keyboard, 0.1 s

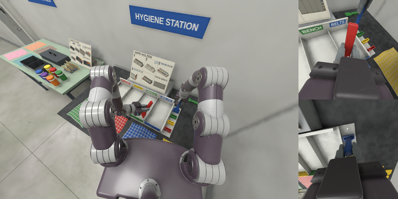R 258 703 466, 6 99 12, 88 0 -47, 27. L -17 675 398, 78 51 37, 43 -1 -90, 23. Base. Camera 868, 0 82 58, 100 0 0

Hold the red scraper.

R> f2 x10 L> x10
